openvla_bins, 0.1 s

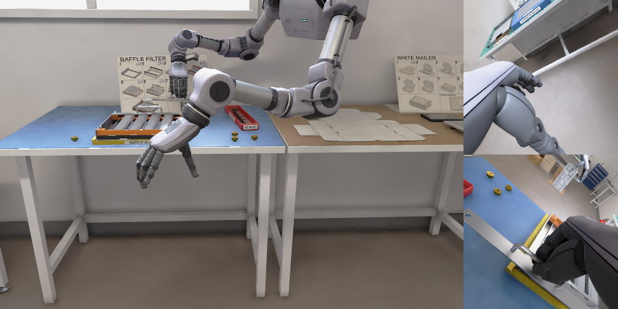R -208 -256 1631, -1 94 34, 14 34 -93, 0, tips 15 44 123, 21 56 125, 5 52 125, -11 53 121, -29 53 109. L -141 48 860, -1 94 34, 95 -10 29, 96, tips 15 12 123, 26 -105 124, 5 -106 125, -16 -106 122, -40 -102 103. Base. Camera 1225, 1 -94 -34

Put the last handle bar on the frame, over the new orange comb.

121 131 113 128 128 128 2 128 128 128 128 128 128 128 128 128 128 128 128 128 127 127 128 128 128 128 128 128 255 128 128 128 128 128 128 128 128 128 128 128 128 128 128 128 128 128 128
